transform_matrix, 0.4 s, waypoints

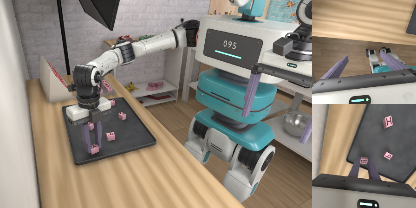R 565 -189 34, 0 0 -100, -100 -3 0, 27. L 290 241 255, 0 0 -100, 4 -100 0, 128. Base. Camera 810 375 530, -60 -64 -48, -75 66 6
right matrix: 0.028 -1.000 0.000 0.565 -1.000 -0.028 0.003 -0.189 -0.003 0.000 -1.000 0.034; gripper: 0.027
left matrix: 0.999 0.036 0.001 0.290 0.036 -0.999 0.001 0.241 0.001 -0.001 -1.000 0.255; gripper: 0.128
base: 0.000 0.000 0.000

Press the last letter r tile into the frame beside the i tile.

right matrix: 0.028 -1.000 -0.001 0.552 -1.000 -0.028 0.003 -0.204 -0.003 0.001 -1.000 0.074; gripper: 0.017
left matrix: 0.999 0.037 0.005 0.290 0.037 -0.999 0.001 0.241 0.005 -0.001 -1.000 0.255
base: -0.001 0.000 0.000
